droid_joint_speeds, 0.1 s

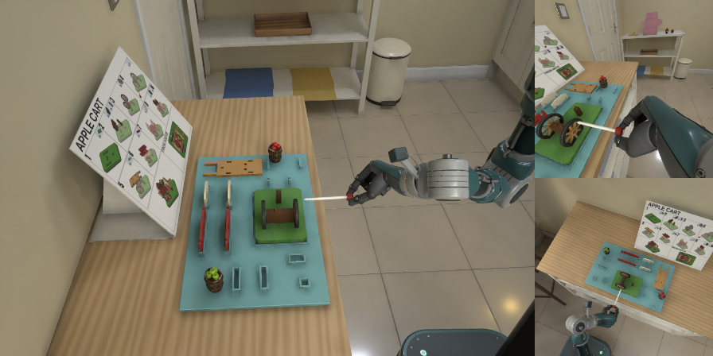R joints -2 7 -35 130 -51 -107 115, 424 -131 77, 66 1 -75, 1 -100 0, 4, tips 15 33 124, 16 57 126, 7 45 63, -10 42 56, -21 41 51. Torso joints 749. Base. Camera 596 551 750, 1 -74 -67, -100 0 -2

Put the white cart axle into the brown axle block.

[0.00, 0.05, -0.05, -0.21, 0.07, 0.09, 0.23, 1.00, 0.000, 0.000, 0.000, 0.000, 0.000, 0.000, 0.000, 0.000, 0.000, 0.000, 0.000, 0.000, 0.000, 0.000, 0.000, 0.000, 0.000, 0.000, 0.00]
